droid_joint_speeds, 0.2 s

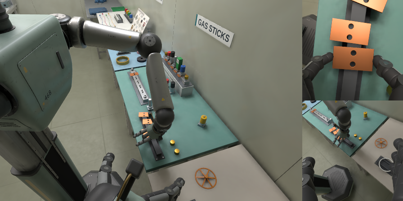R joints -14 79 42 126 -70 39 166, 422 -275 462, 25 78 -58, 91 -39 -13, 126, tips 0 -75 145, 23 74 147, 0 74 147, -23 74 147. L joints 85 2 -131 81 -72 9 13, 436 137 39, -19 37 -91, 92 40 -3, 64, tips 0 42 145, 23 -94 136, 0 -39 147, -23 -93 137. Torso joints 894. Base. Camera 450 -425 798, -3 75 -67, 100 4 0

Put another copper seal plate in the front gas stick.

[0.00, 0.01, 0.00, 0.01, 0.01, 0.00, 0.02, 0.00, 0.000, 0.000, 0.000, 0.000, 0.000, 0.000, 0.000, 0.000, 0.000, 0.000, 0.000, 0.000, 0.24, 0.37, 0.07, 0.55, -0.07, -0.10, 0.09, 0.61, 0.000, 0.000, 0.000, 0.000, 0.006, 0.003, 0.000, 0.000, 0.000, 0.000, 0.000, 0.000, 0.000, 0.000, 0.000, 0.00]
